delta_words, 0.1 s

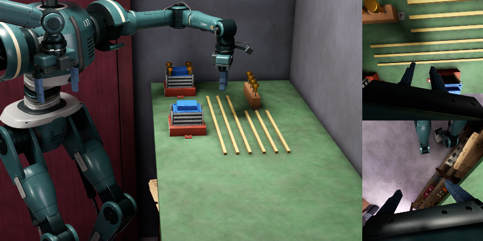R -349 572 1539, 0 100 0, 65 0 76, 110. L 155 696 1960, -1 100 0, -21 0 -98, 37. Base. Camera 1623, 0 39 92, 100 0 0

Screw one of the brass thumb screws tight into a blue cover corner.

R right 0 L right 41 away 33 ccw 23 B500500500
